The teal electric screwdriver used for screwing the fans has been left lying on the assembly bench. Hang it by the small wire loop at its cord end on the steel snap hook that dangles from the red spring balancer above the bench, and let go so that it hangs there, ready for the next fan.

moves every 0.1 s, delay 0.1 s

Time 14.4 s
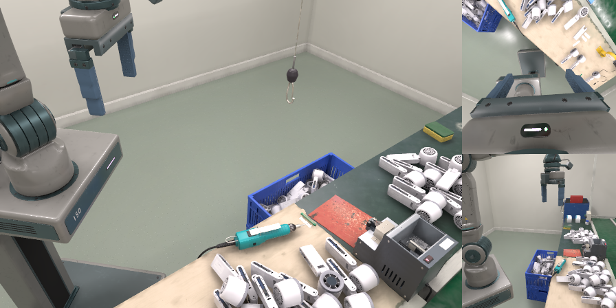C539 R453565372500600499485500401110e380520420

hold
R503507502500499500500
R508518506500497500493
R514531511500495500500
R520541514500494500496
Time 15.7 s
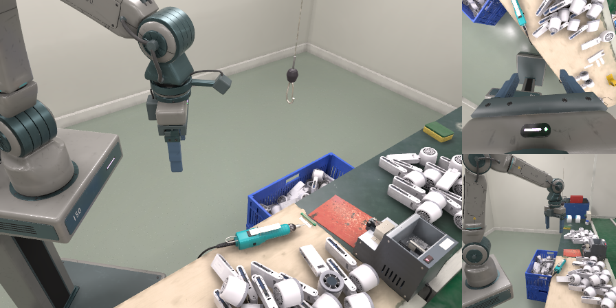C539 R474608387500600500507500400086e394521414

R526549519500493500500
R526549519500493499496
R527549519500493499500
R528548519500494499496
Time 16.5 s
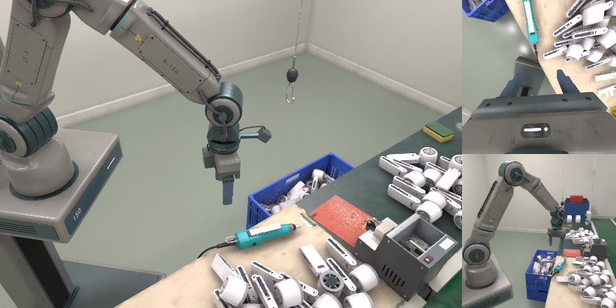C539 R496648402499600500524500403074e426533406

R519551513500497499500
R516549510500498499500
R511543507
R507534505500499500500
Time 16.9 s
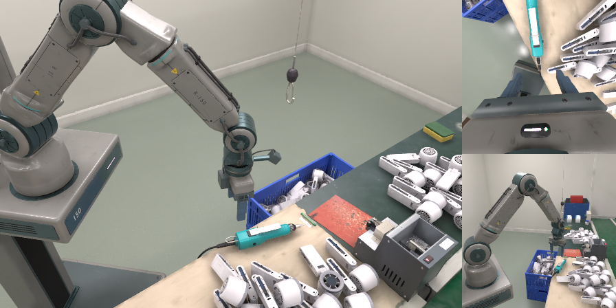C539 R504668407500600500528500404071e442545406

R503521502
hold
R500501500
hold
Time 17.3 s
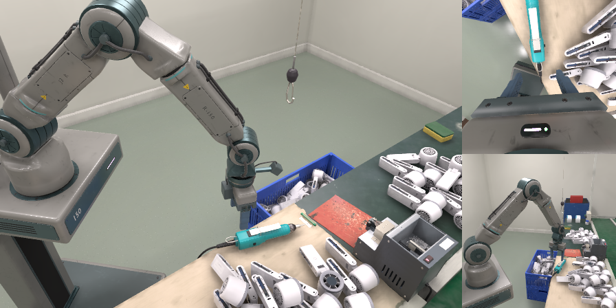C539 R505676408500600500529500404071e448551406

hold
R505509502500499500500
R510519504
R511530504500499500500
R509535503
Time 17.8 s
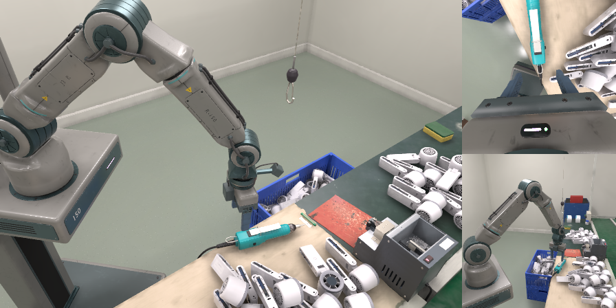C539 R507679408500600500529500404071e450554406

R506538502
R504539502500499499500
R503539501
R501538500
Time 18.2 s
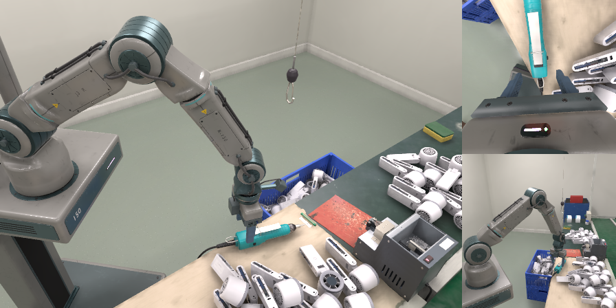C539 R510694410500600500530500405071e458564406

R501534500
R500528500500500500500
R500520500
R500513500
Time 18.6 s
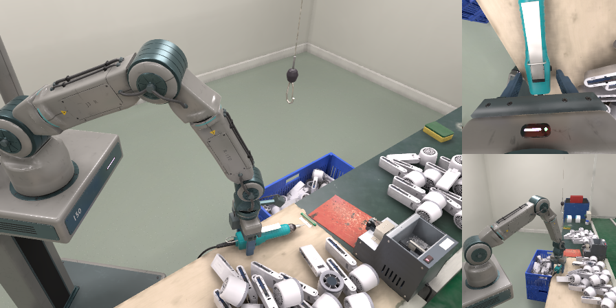C539 R510707410500600500531500405071e464575407

R500512500501500501460
R500512500501500501460
R500512500501500500460
R498512501501500500460
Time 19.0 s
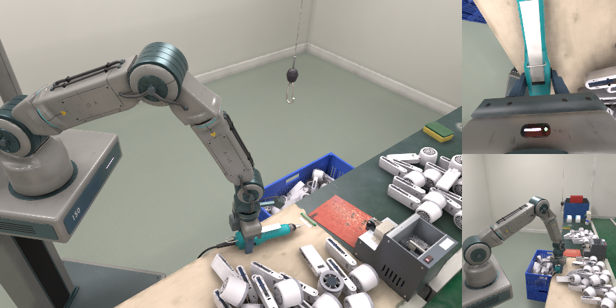C539 R511708409500600500531500405041e464576407

hold
hold
R497501500499499501500
R496489499498496501500
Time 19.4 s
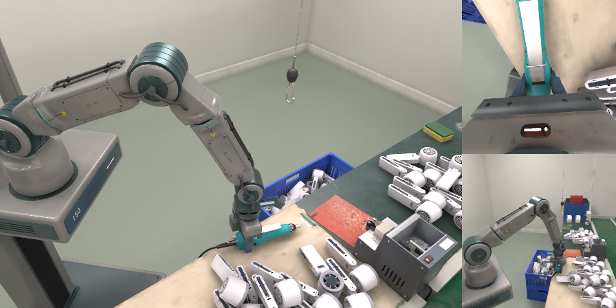C539 R511708409500600500531499405041e464575407

R494471496494492502500
R495455495491489502500
R494450494489487503500
R495457494489486504500e484472517
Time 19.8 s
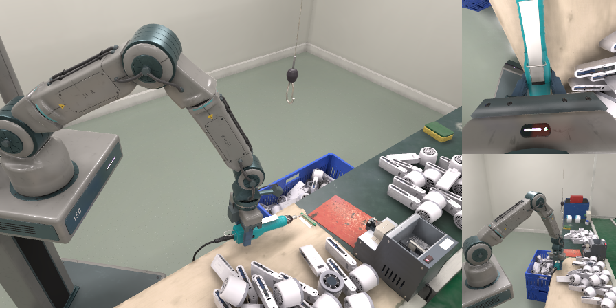C539 R508697408498600491541492409041e461568411

R497473495492491503500
R499488498
hold
hold
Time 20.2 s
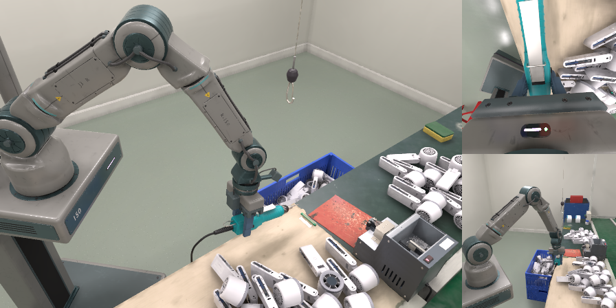C539 R507688407495598481551486415041e457561416

hold
R500498500500499499500
R500496499499498499500
R499493499498497500500
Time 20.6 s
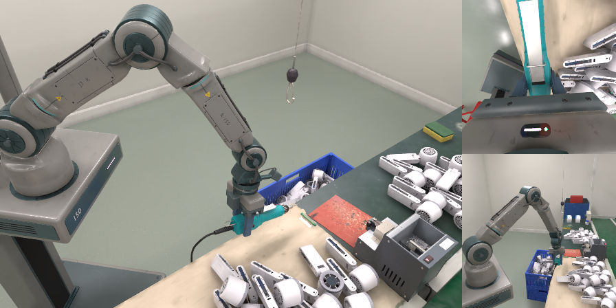C539 R507688407496598481551486415041e457561416

R499492499498497500500
R499492499498497500500
R499492498498497501500
R499492499498496501500
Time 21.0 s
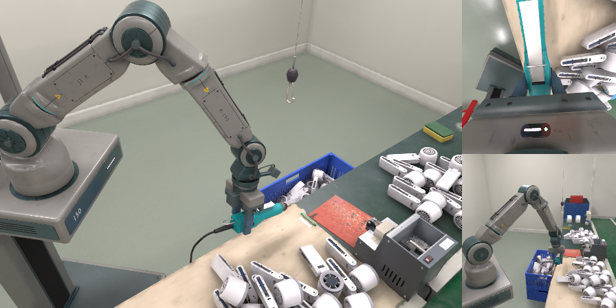C539 R507685406496597478555483418041e456559418

R499492499497496500500
R499493499497497500500
R499492498497497500500
R499492498498497501500
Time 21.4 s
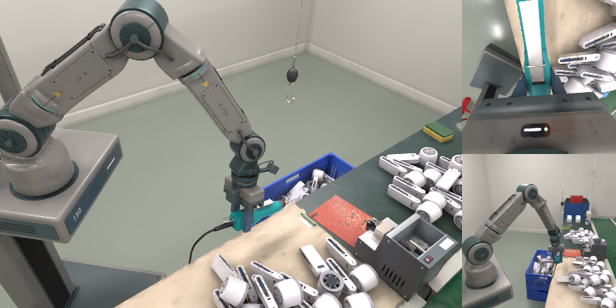C539 R506683406496596474558481421041e455558420

R499492499498496501500
R499492499497496501500
R499492499497496500500
R499492499497496500500
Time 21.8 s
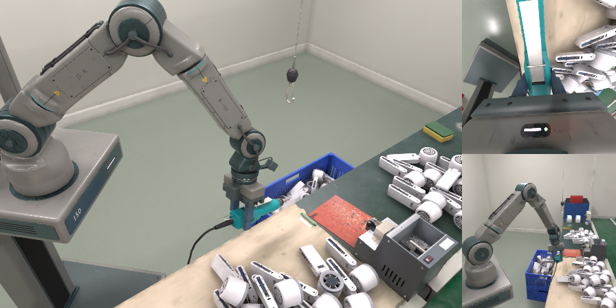C539 R506680405496595470563479425041e454556421

R499492498497496501500
R499493498497497501500
R499492498497497501500
R499492499497496500500
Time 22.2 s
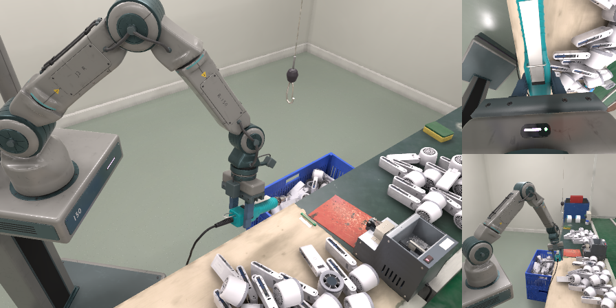C539 R506678404496594466566477429041e453555423

R499492499497496500500
R499492499497496501500
R499492498497496501500
R499492498497496501500
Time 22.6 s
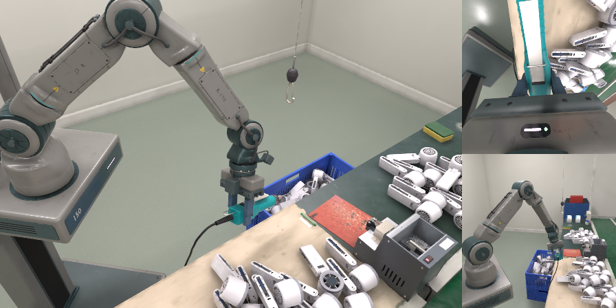C539 R505675404497592461570475434041e452554425

R499492499497496501500
R499492499497495501500
R499492499497495501500
R499492499497496501500
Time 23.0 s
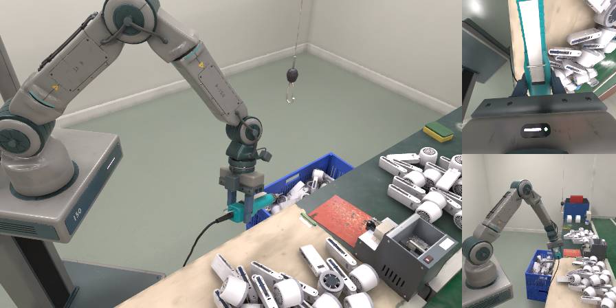C539 R505673403498590457575473439041e450553427

R500492499497496501500
R500492498497496501500
R499491498496496501500
R499491499496496501500
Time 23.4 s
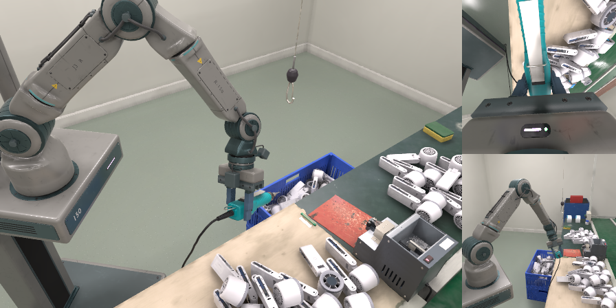C539 R505670402498589454578472444041e449552428

R499492499497496501500
R500492498497496501500
R500491498496495501500
R500491500496495501500
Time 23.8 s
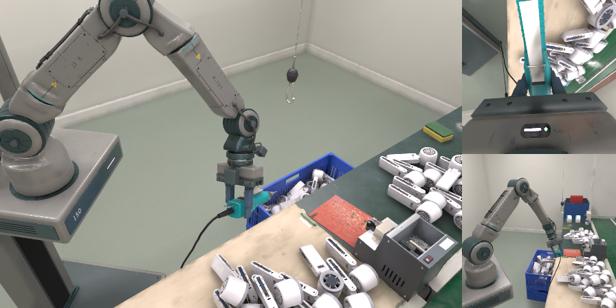C539 R505667402500586450581471449041e448550430

R499491500497496501500
R500491498497496501500
R500491498496496501500
R500491499496496502500
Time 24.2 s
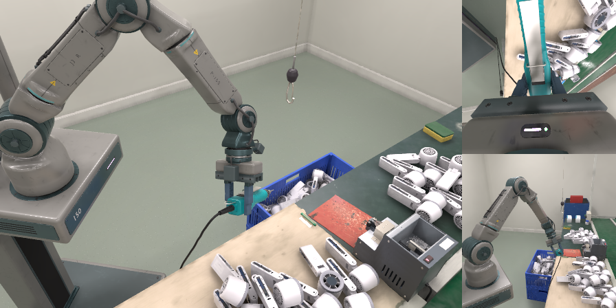C539 R505665401502584446584469455041e447549431

R500491500496496502500
R500490499496495502500
R500490499496495502500
R500500501500501500500
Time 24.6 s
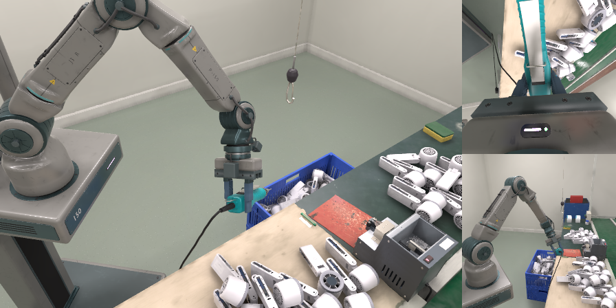C539 R505662401504582443586469460041e445548432

hold
hold
hold
hold
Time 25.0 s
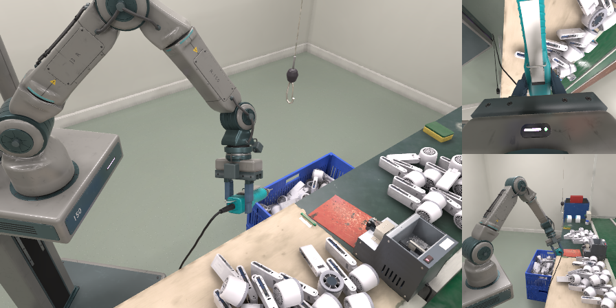C539 R505663401503583444585469458041e446548432

hold
hold
R499497500
R499495499498498501500
R500493499497497502500
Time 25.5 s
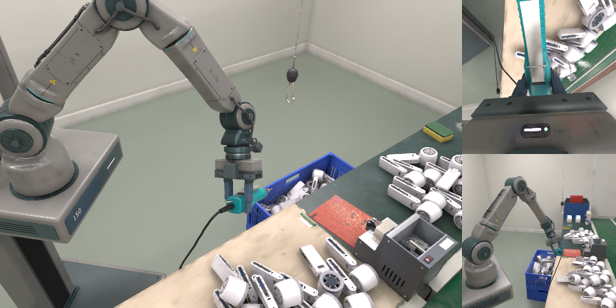C539 R504663401503583444585469458041e446548432

R500491499496496503500
R500490499496496503500
R500489499496495502500
R500489499495495502500
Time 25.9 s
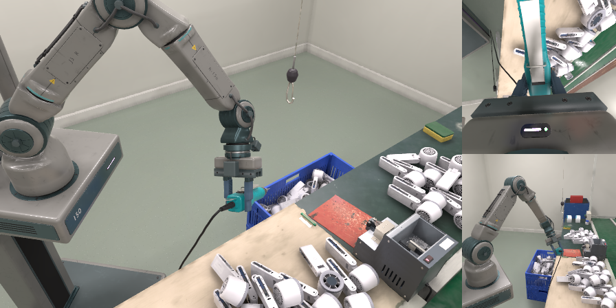C539 R504661401504581442587469462041e445548433

R501489499495495502500
R501489499495495503500
R501488499495495503500
R501488499494495502500
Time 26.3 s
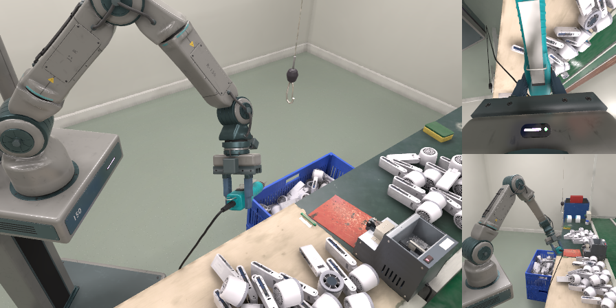C539 R504659400506580440589469467041e444547434

R502486500494495502500
R502486499494495502500
R499497501500500500500
R500501500500501500500
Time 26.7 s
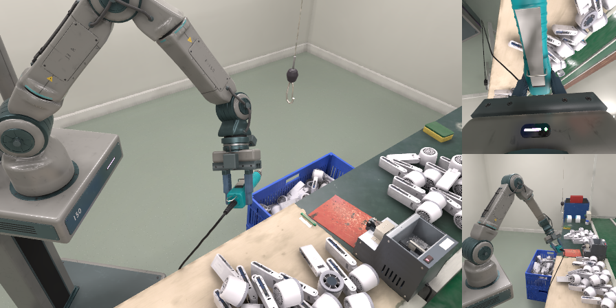C539 R504656400507578437591469472041e442545434

hold
hold
hold
hold
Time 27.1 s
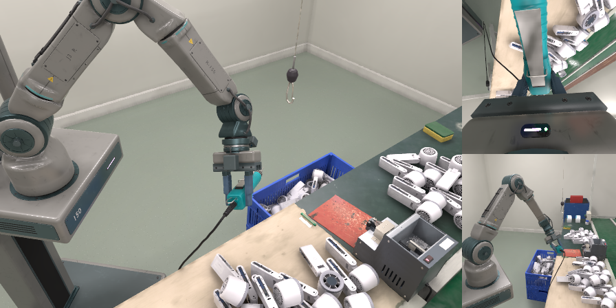C539 R504657401506578438590469470041e443546434

R505499506501501499500
R509502513504504496500
R515505521507506493500
R518508526510508490500
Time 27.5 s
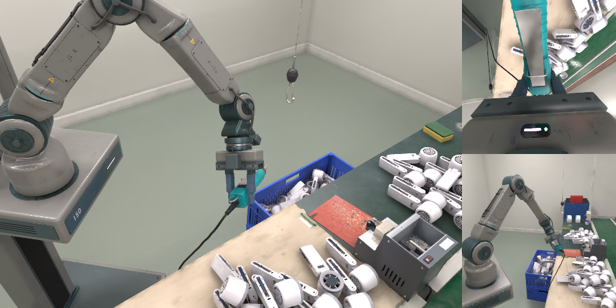C539 R507658404507580441588467465041e443546434

R522509530512509489500
R525512530513509488500
R527512530513510488500
R528511530514510487500
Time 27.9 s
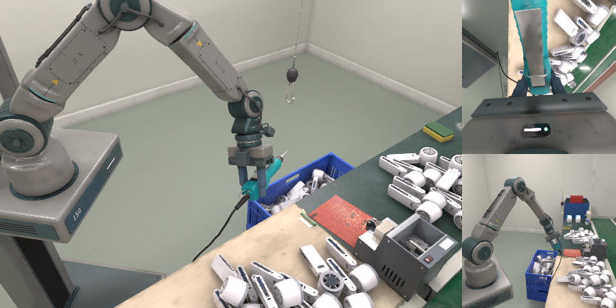C539 R516663415513587453577461449041e446549435

R529509529514510487500
R530508528514510487500
R531508528513510488500
R532508528513510487500
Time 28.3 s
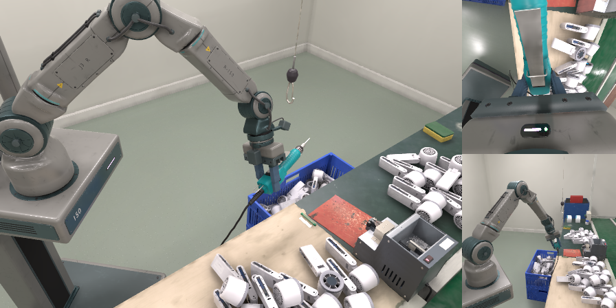C539 R528667426522592467562461432041e450554435

R533507527513510487500
R535507526514510487500
R536506526514510487500
R536506525513510487500
